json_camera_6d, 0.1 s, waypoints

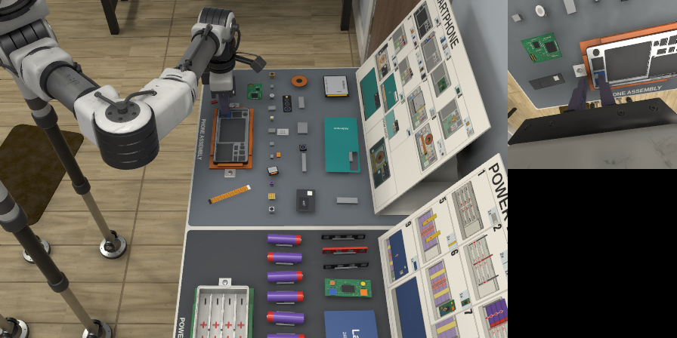R -67 -151 1269, 4 62 78, 3 78 -62, 23. Base. Camera 936, -4 -61 -79
{"arm": {"position": [-0.067, -0.151, 1.269], "rotation": [0.999, -0.043, -0.013, 0.025, 0.782, -0.623], "gripper": 0.023}, "base": [0.000, 0.000, 0.000]}

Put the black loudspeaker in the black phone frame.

{"arm": {"position": [-0.047, -0.134, 1.242], "rotation": [0.973, 0.157, -0.169, -0.227, 0.772, -0.594], "gripper": 0.030}, "base": [0.000, 0.000, 0.001]}
